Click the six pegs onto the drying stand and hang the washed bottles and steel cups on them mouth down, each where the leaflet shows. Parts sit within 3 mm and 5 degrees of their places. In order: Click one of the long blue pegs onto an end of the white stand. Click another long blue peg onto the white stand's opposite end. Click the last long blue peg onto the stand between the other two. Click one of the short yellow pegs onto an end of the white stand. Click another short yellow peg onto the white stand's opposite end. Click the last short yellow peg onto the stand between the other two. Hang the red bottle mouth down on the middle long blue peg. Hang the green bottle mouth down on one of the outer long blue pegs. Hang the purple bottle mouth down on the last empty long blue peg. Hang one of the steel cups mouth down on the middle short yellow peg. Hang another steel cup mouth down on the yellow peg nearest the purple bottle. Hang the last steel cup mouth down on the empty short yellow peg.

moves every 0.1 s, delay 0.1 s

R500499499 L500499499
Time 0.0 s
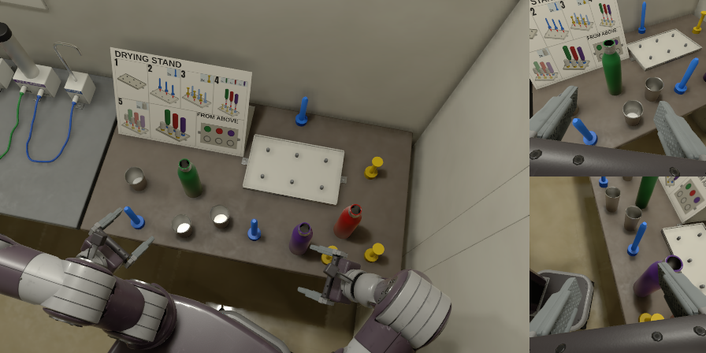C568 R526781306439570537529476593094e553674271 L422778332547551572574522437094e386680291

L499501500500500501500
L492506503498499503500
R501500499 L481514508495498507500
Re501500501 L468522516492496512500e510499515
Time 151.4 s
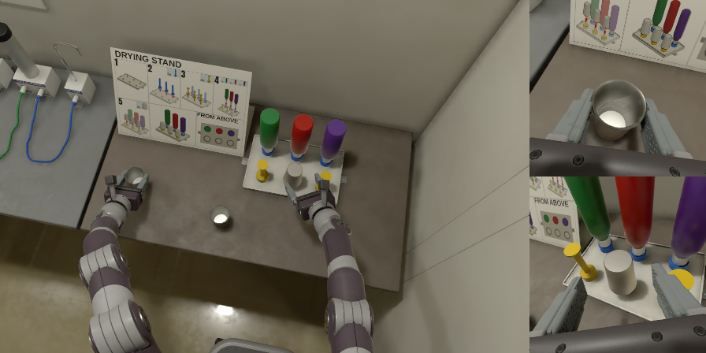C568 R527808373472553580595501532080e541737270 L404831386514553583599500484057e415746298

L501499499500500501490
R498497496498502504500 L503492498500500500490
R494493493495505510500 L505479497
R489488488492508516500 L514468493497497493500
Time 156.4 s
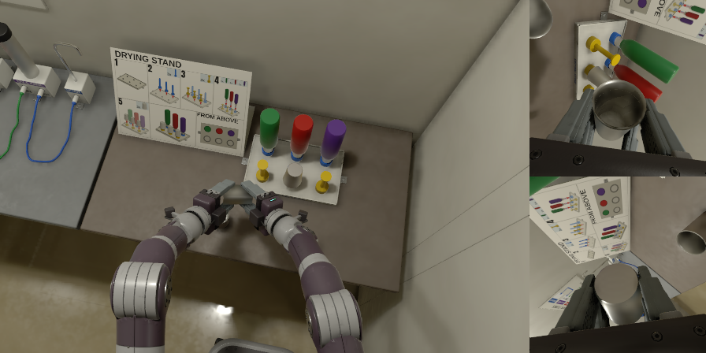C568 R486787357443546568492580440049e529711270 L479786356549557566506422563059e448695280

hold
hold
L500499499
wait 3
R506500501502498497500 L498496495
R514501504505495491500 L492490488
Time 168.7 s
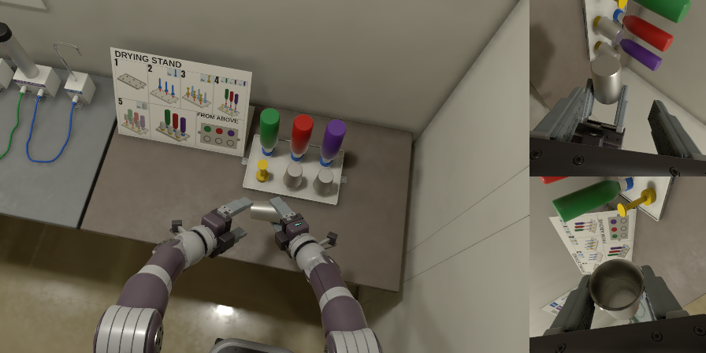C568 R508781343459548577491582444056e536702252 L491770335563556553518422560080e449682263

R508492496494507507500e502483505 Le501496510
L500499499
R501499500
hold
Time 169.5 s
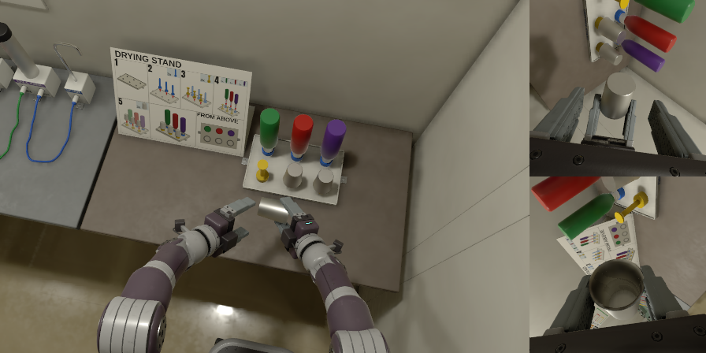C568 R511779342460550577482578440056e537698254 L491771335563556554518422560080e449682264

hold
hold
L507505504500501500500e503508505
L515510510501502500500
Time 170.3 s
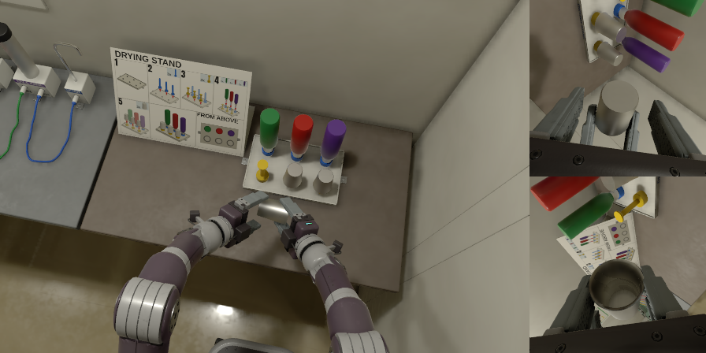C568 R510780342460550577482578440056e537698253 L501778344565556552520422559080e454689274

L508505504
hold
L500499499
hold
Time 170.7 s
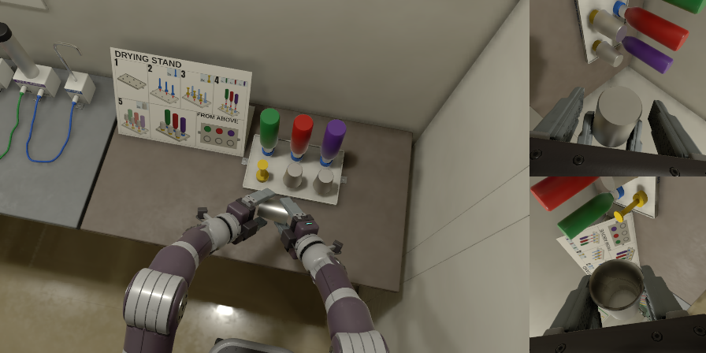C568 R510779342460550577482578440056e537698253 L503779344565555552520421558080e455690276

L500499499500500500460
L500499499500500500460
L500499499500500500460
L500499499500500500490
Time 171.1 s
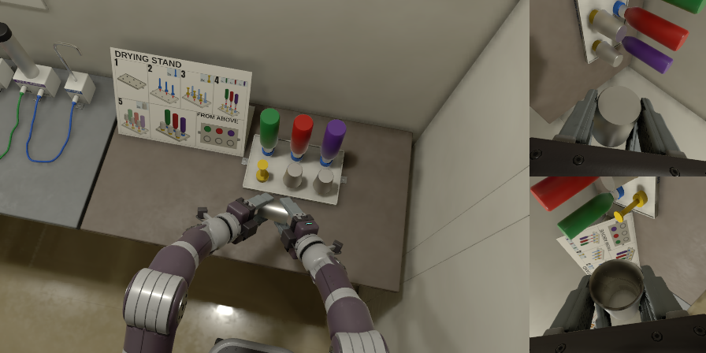C568 R510779342460550577482578440056e537698253 L503779344565555552520422559049e455690276

L500499499500500500490
L500499499500500500490
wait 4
R500499499500500500524
hold
hold
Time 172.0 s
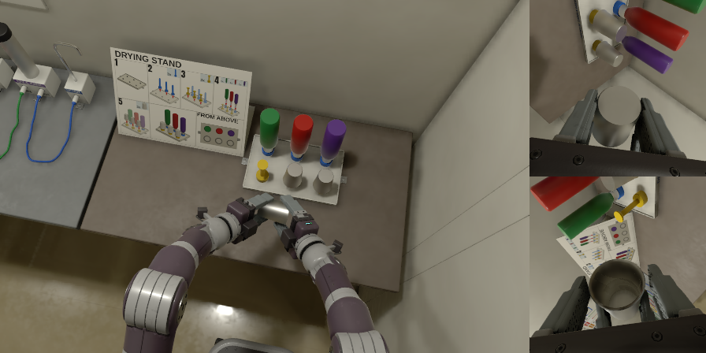C568 R510779342460550577482578440080e537698253 L503779344565556552520422559049e455690276

hold
hold
Re499497503 Le500500499
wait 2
R502496494 L500501503503502503500
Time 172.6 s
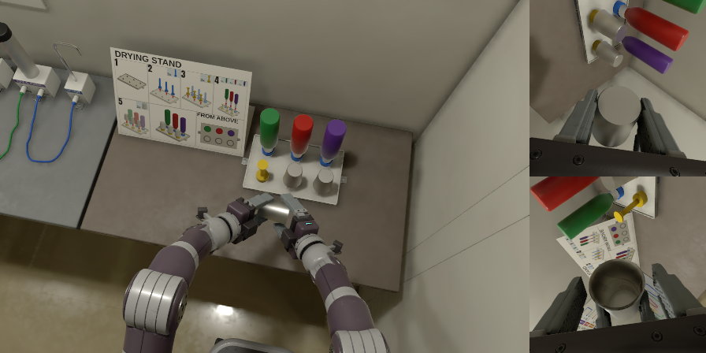C568 R510779342460550577482578440080e537698254 L503779344565556552520422559049e455690276

R506491486e503488492 L500503510508505507500e501502501
R510486479 L500506517513510512500
R513483474 L500508523517513516500
R512483475 L499510527519515518500
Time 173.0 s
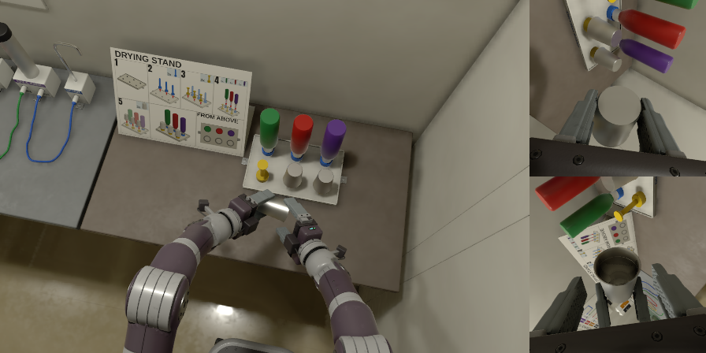C568 R513775336460550577481578440080e538692247 L503782350563557552536418545049e456694280

R510486479 L499510528520515518500
R506491486 L499510528520515519500
R503496493 L500509529520515519500
L500509529521516519500
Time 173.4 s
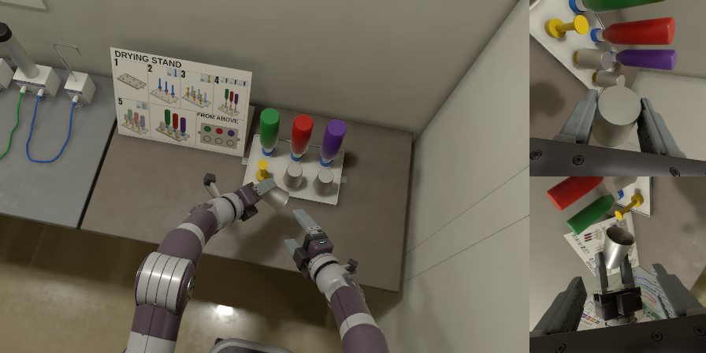C568 R517771328460550577481578440080e539689240 L503786362560558555564424510049e457701287

L500509528521516518500
L499509528520515519500
L499509528520515519500
L500509528520515519500
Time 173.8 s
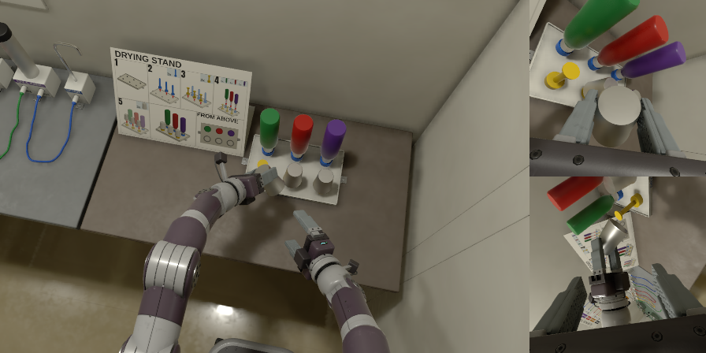C568 R517771328460550577482578440080e539688240 L503791375558558558580446474049e458710294

L500510528521515519500e502522517
L500510526520515518500
L500511523518514516500
L500511517515512514500
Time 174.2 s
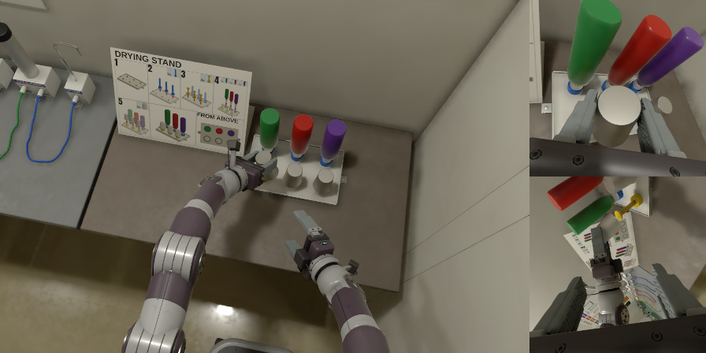C568 R517771328460550577482578440080e539688240 L503796386556556561581480445049e459719300

L499511510512509511500
L499508504508506507500
L500503500504503503500
L500500499
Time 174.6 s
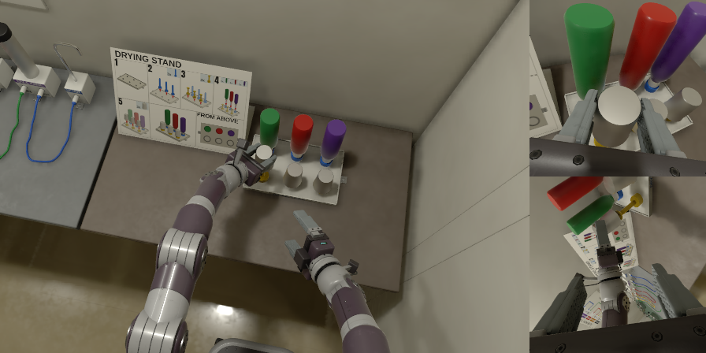C568 R517771328460550577482578440080e539688240 L503800391556554563575499434049e459725302

hold
hold
L499511500
L498524501
L498532501
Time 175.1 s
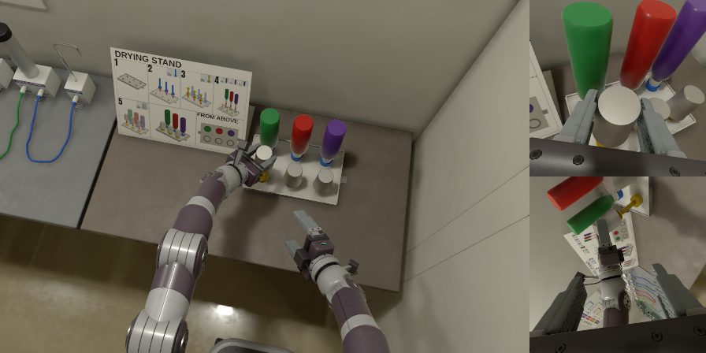C568 R517771328460550577482578440080e539688240 L503804391556554563575500433049e459729303

L499534499
L499530498
L499524498500499500500
L500519499
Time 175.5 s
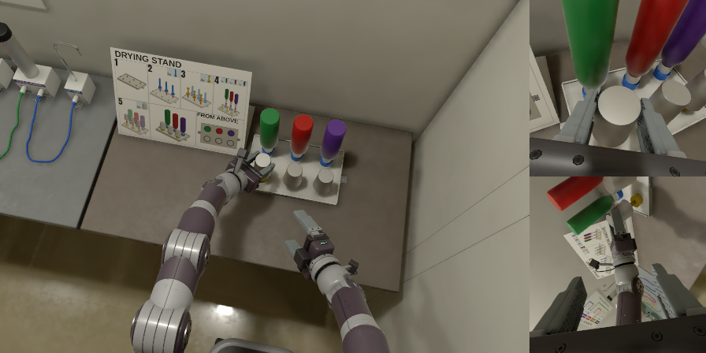C568 R517771328460550577482578440080e539688240 L502818391556554563575499434049e459739305

L500514499500500500500
L500507499
hold
hold
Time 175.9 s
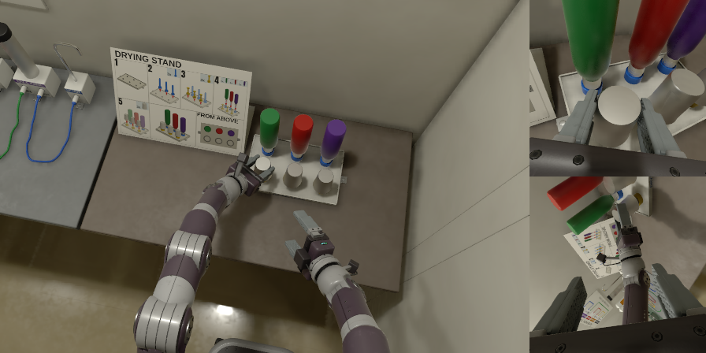C568 R517771328460550577482578440080e539688240 L503821391556553563575499434049e459742306

hold
L500500500500500500500
hold
hold
hold
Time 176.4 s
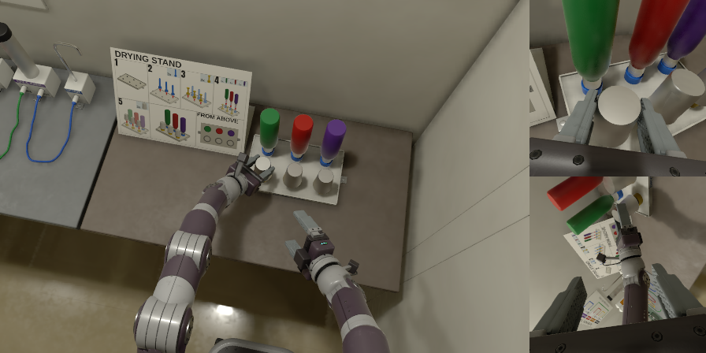C568 R517771328460550577482578440080e539688241 L503821391556553563575499434049e459742306

L500499499
hold
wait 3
L500500499500500500523
L499501498
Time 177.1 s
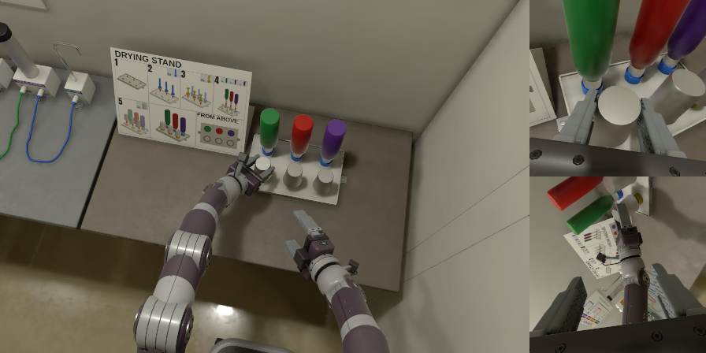C568 R517771328460550577482578440080e539688240 L503821391556554563575499434051e459742306

L499502497
hold
hold
hold
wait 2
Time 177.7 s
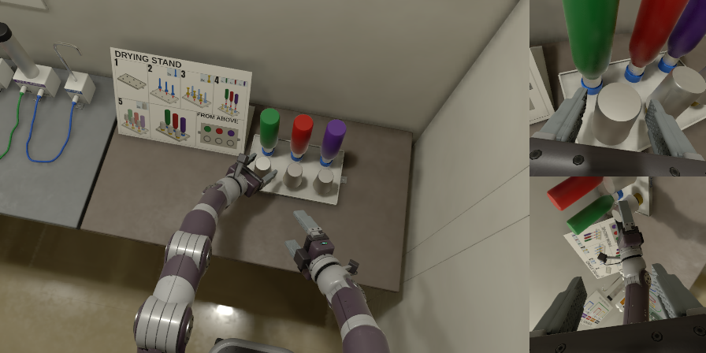C568 R517771328460550577482578440080e539688240 L502822391556554563575499434072e459743306

L496494495
L490486487
L483476478
L477469470
L477465467
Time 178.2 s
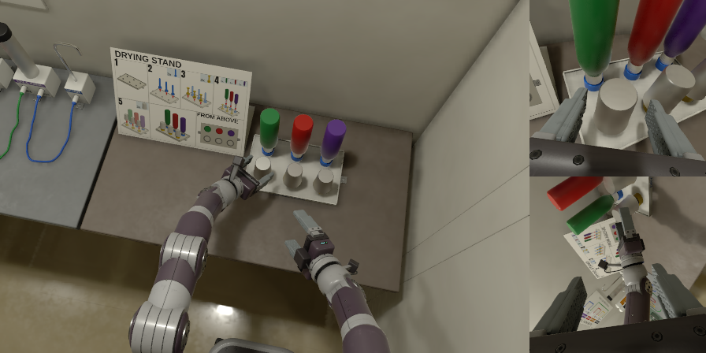C568 R517771329460550577482578440080e539688240 L497815385556553563575499434072e455731300

L481466467
L486471471499501501500
L491477477
L494485485499500500500
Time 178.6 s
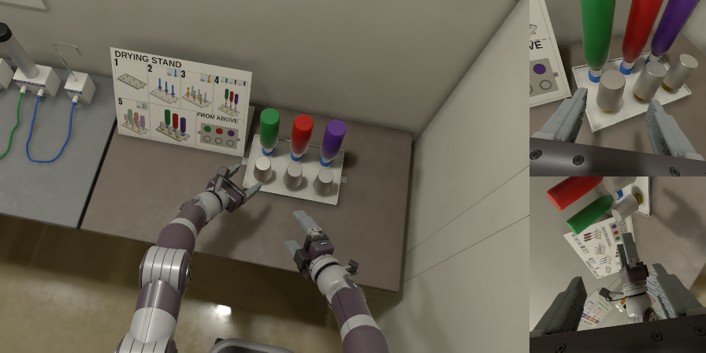C568 R517771328460550577482578440080e539688241 L490802372556554563575500434072e451717290

L497493493
hold
hold
hold
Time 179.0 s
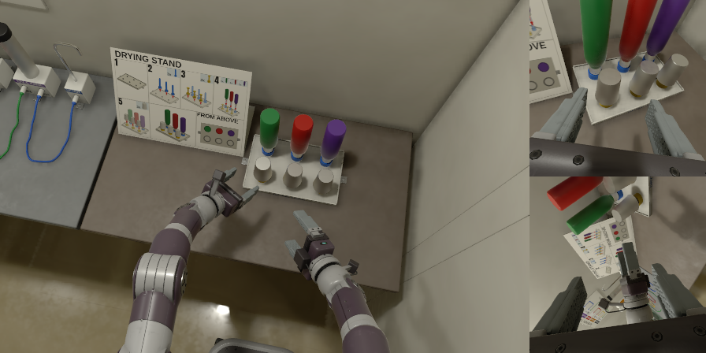C568 R517771329460550577482578440080e539688241 L489800370556554563575499434072e451716289

hold
hold
hold
hold
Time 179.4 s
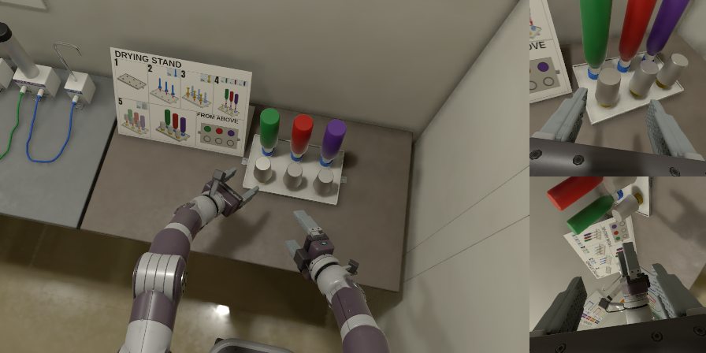C568 R517771328460550577482578440080e539688240 L489800370556554563575499434072e451716289

hold
hold
hold
hold
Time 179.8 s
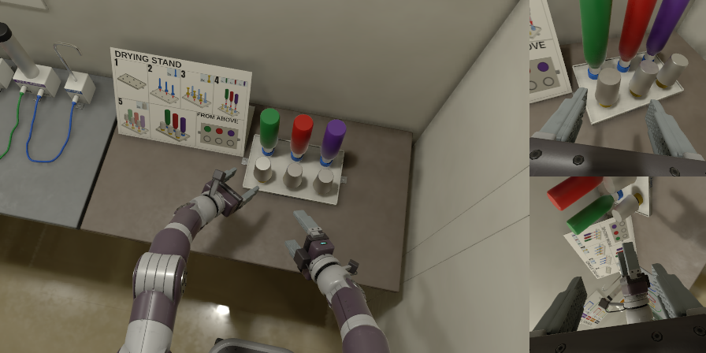C568 R517771328460550577482578440080e539688240 L489800370556554563575499434072e451716289

done
